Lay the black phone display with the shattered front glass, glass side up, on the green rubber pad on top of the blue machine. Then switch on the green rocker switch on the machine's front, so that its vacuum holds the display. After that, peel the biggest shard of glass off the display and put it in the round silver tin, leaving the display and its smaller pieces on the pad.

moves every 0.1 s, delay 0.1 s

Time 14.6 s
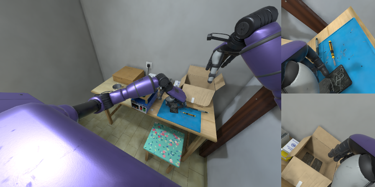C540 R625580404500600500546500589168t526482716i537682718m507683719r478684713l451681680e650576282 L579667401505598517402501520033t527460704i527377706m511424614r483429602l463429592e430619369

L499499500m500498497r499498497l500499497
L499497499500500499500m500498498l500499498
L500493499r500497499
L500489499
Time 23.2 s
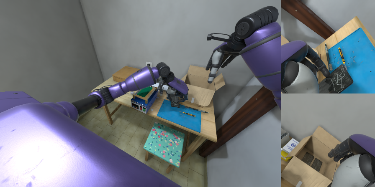C540 R625580404500600500546500589168t526482716i537682718m507683719r478684713l451681680e650576282 L576643402504598518402500521032t527457706i527378710m511421610r482425598l461426589e431609375

L483454504499502501500
L473460506499504501500
L464469508498505501500
L458480511498507501500
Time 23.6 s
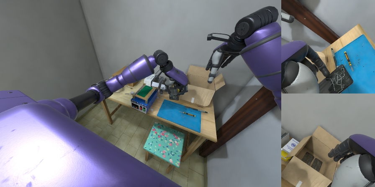C540 R625580404500600500546500589168t526482716i537682718m507683719r478684713l451681680e650576282 L568624404505598518403500524032t527457706i527378710m511421610r482425598l461426589e428601380

L453490512498508502500i501512496
L451497512498508502500
L451499512498508502500e475495501
L451500512497508503500e477493501
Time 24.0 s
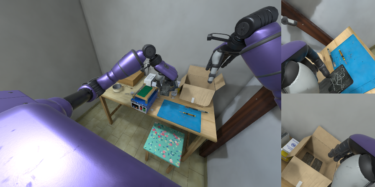C540 R625580404500600500546500589168t526482716i537682718m507683719r478684713l451681680e650576282 L546619409508598517407501537032t527458706i527378709m511421609r482425598l461426589e408599380

L451499513497508503500
L451500513498508503500
L452500512498508503500
L454502511498508503500
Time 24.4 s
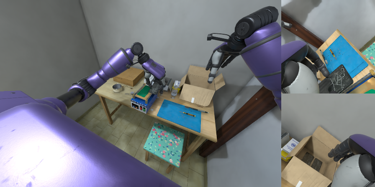C540 R625580404500600500546500589168t526482716i537682718m507683719r478684713l451681680e650576282 L528618414510598515412501548032t527458706i527378709m511421609r482425598l461426589e397598379

L458505511498507503500
L470513508498505503500
L483518504
L493520500499501503500
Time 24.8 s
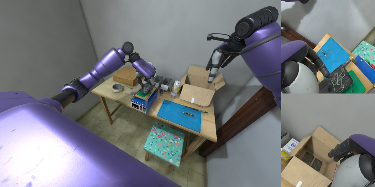C540 R625580404500600500546500589168t526482716i537682718m507683719r478684713l451681680e650576282 L510622419511599512418502557032t527458706i527378709m511421609r482425598l461426589e386598376

L497518500
L499512499
L499506499
L499502499
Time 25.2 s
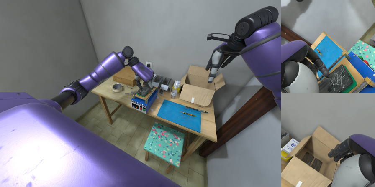C540 R625580404500600500546500589168t526482716i537682718m507683719r478684713l451681680e650576282 L509629419510599511418501558032t527458706i527378709m511421609r482425598l461426589e386600375

Lt500490497i501509497
Lt500497499i500503499
L500499499t500500502i500499502l500500501
Lt500503505i500498505l500500501
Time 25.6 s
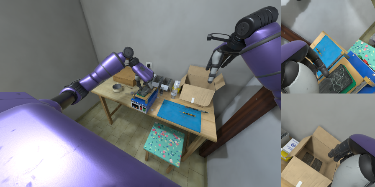C540 R625580404500600500546500589168t526482716i537682718m507683719r478684713l451681680e650576282 L509630419509599512418501558032t527458706i527378709m511421609r482425598l461426589e386600375

Ll501500500
Ll501500500
Lt500504502
Lt500504501
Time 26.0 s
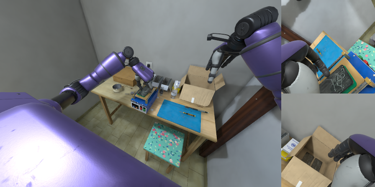C540 R625580404500600500546500589168t526482716i537682718m507683719r478684713l451681680e650576282 L509629419509599512418500558034t527458710i527376714m511421609r482425598l461426589e386600375

L499500499t500502499
L499495499r501500500l499500500
L499489500t500499498
L499483500t500499500i500500499m500501504r501501503l500501502
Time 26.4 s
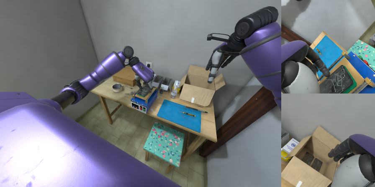C540 R625580404500600500546500589168t526482716i537682718m507683719r478684713l451681680e650576282 L509628419509599512418500558036t527460710i527376714m511421609r483425598l460426589e386600375

L500482499t500501501i500499499m500501510r501505506l501501505
L500489498t500502502i500498499m500501510r500504511l502504509
L500496499t500502501i500497500m500500511r500502507l501502505
Lm500501509r499501505l502503508
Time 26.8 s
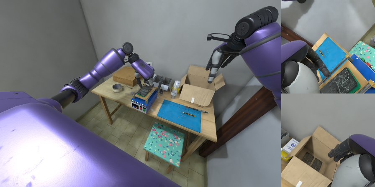C540 R625580404500600500546500589168t526482716i537682718m507683719r478684713l451681680e650576282 L509622419509599512418501558037t527461711i527374713m511423621r483429608l461430597e387597377

L499499499t500501500m500501508r499500504l502502505
L499499496t500501499i500501498m500501505l502502505
L499498486502500499500i500501498r500500504l501500503
L499498475504499498500r500500504
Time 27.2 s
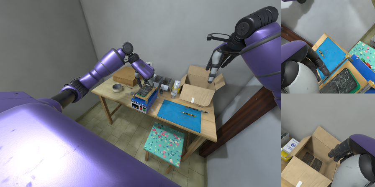C540 R625580404500600500546500589168t526482716i537682718m507683719r478684713l451681680e650576282 L509622417509599512418500558037t527462710i527374711m511424629r483429612l463432603e386598376

L499498461505499497500m500500501r500500504
L498497452505499496500
L498497448505499495500e478509487
L498497447505500495500
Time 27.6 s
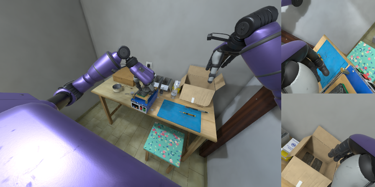C540 R625580404500600499546501589168t526482716i537682718m507683719r478684713l451681680e650576282 L509621398514596523416499555038t527463710i527374711m511424630r483430616l463431604e373601370

L498498446505500496500
L498499446504500495500
L498506448505501494500
L499516452506501494500
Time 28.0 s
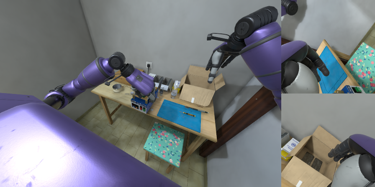C540 R625581404500600499546501589168t526482716i537682718m507683719r478684713l451681680e650576282 L509621379519593533415498553038t527463710i527374711m511424630r483430616l463431604e365603366

L500531464507500494500e479515478
L501542478507500494500e475516474
L501549490507500494500e476520470
L501551498507500494500
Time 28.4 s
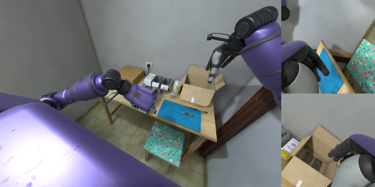C540 R625580404500600499546500589168t526482716i537682718m507683719r478684713l451681680e650576282 L510635366525585546414498550038t527463710i527374711m511424630r483429616l463431604e354608356

L502546503506501494500
L503536506505501495500
L505521510
L507508513501500499500
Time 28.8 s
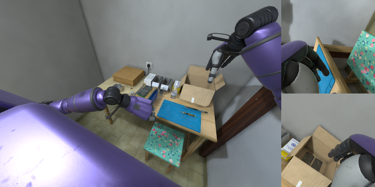C540 R625580404500600500546500589168t526482716i537682718m507683719r478684713l451681680e650576282 L512653370531579553413500550038t527463710i527374711m511424630r483430616l463431604e346616343

L506501512
L504500508
L503499506
L503499506
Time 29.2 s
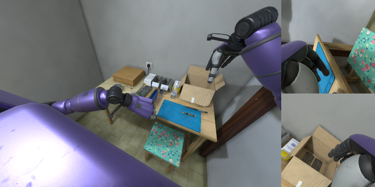C540 R625580404500600500546500589168t526482716i537682718m507683719r478684713l451681680e650576282 L514653374530579553413500550037t529462710i527374711m511424630r483430616l463431604e348617344

Lt496501500
L501500502t494501500
L497500495t492501500
L492497488500502500500t492501500
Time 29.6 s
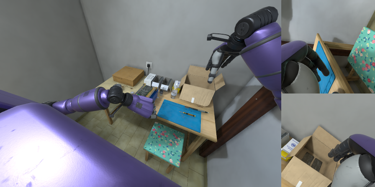C540 R625580404500600500546500589168t526482716i537682718m507683719r478684713l451681680e650576282 L514653374530579553413500549037t530462709i527374711m511424630r483430616l463431604e349617344

L490486484497503502500t494501500
L491474485494504504500t501500500
L494468490491505506500
L497469495491505506500t503500500
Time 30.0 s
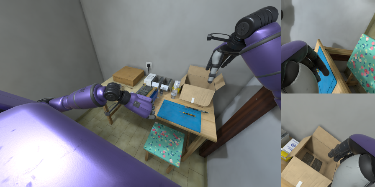C540 R625580404500600500546500589168t526482716i537682718m507683719r478684713l451681680e650576282 L510644367529584546416500554038t525463709i527374711m511424630r483430616l463431604e347610349

L499480499494503504500
L499493499497500502500
hold
hold
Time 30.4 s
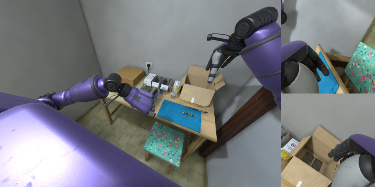C540 R625580404500600500546500589168t526482716i537682718m507683719r478684713l451681680e650576282 L510640366528587540417500556038t526463709i527374711m511424630r483430616l463431604e351608353

hold
hold
L500504500502499499500
L500511501505498497500
L499516501507498496500
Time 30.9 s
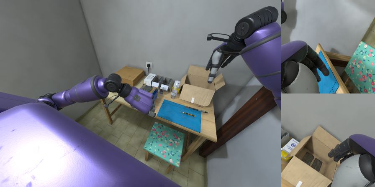C540 R625580404500600500546500589168t526482716i537682718m507683719r478684713l451681680e650576282 L510641367528586542417500555038t526463709i527374711m511424630r483430616l463431604e349609351

L499518501508498495500
L499519501509497494500e489516479
L500520501509497494500e491518478
L501516504508499495500e497515484
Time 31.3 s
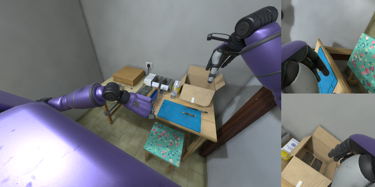C540 R625580404500600500546500589168t526482716i537682718m507683719r478684713l451681680e650576282 L511648369531580552414500552038t526463709i527374711m511424630r483430616l463431604e344612345

L503510507506500497500e503512492
L504505507503500498500e508509499
L504501507e511506505
L503500506e513505507
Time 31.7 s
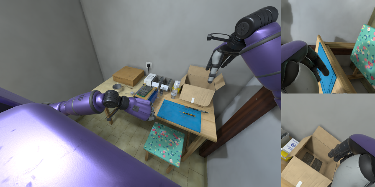C540 R625580404500600500546500589168t526482716i537682718m507683719r478684713l451681680e650576282 L512653372534573559414500550038t526463709i527374711m511424630r483430616l463431604e342616339

L503499505e512504508
L503499505e512504507
L503500506e512504506
L503501505t496500501e509503506
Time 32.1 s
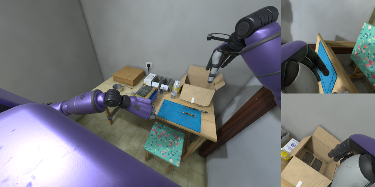C540 R625580404500600500546500589168t526482716i537682718m507683719r478684713l451681680e650576282 L514652375534573559413500550038t530463709i527374711m511424630r483430616l463431604e344617340

L502502503t494500501e507502505
L498502497t493500501e502500501
L495500491500502500500t492500500e498497501
L493493487497503502500t493501500
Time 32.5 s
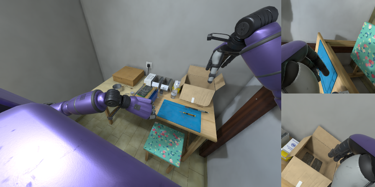C540 R625580404500600500546500589168t526482716i537682718m507683719r478684713l451681680e650576282 L513652374533573559413500549037t529462710i527374711m511424630r483430616l463431604e344617340

L492485486493503504500t500501500
L494477490490503506500t503501500
L496474495489504507500
L498475497489504507500
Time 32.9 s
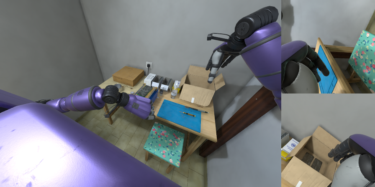C540 R625580404500600500546500589168t526482716i537682718m507683719r478684713l451681680e650576282 L510647369532579552415500552038t524463710i527374711m511424630r483430616l463431604e344611345

L498481498491502506500
L499489498495500503500
L500496499498500501500
hold
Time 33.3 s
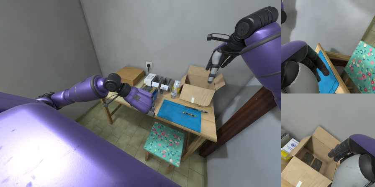C540 R625580404500600500546500589168t526482716i537682718m507683719r478684713l451681680e650576282 L509640367527587540417500556038t526463710i527374711m511424630r483430616l463431604e350607353

L499499499
hold
hold
L500490501500502502500t500506507i499492508
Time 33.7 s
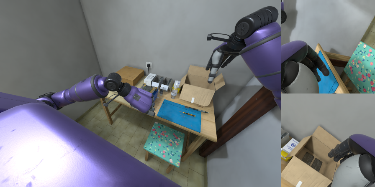C540 R625580404500600500546500589168t526482716i537682718m507683719r478684713l451681680e650576282 L509639367527587540417500556038t526463710i527374711m511424630r483430616l463431604e350607353

L501479503500504504500t501508508i500492508
L502469506500507507500i500494506e539501526
L502464510501509509500t503503502e548498531
L502464518501509511500
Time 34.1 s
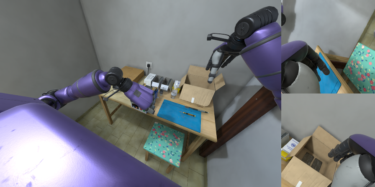C540 R625580404500600500546500589168t526482716i537682718m507683719r478684713l451681680e650576282 L509632369526588539421495562050t527471717i526366719m511424630r483430616l463431604e357605359

L502467527501510512500t501500500
L503472536500510512500t497500500
L503480544500509512500
L502489548501509511500t498500500
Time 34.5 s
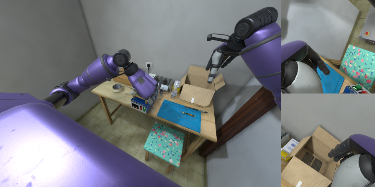C540 R625581404500600500546500589168t526482716i537682718m507683719r478684713l451681680e650576282 L510618383517592536437482575050t527471718i526365719m511424630r483430616l463431604e379595375

L501494550502508510500
L501495550503507509500
L502496549503507509500
L502496548504507509500
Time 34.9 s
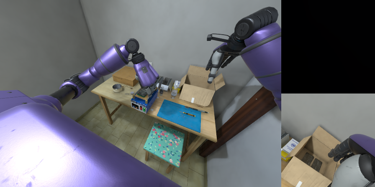C540 R625581404500600500546500589168t526482716i537682718m507683719r478684713l451681680e650576282 L510616405509594533452475584050t526471718i526365719m511424630r483430616l463431604e394588382

L501496546505507509500
L501498536505505507500e530480510
L501503522504503504500e516481507
L499504510505501503500e507486504
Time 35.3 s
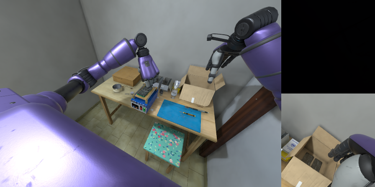C540 R625581404500600500546500589168t526482716i537682718m507683719r478684713l451681680e650576282 L510615422503594533464470588050t526471718i526366719m511424630r483430616l463431604e404581386

L499501503e505493502
hold
hold
hold
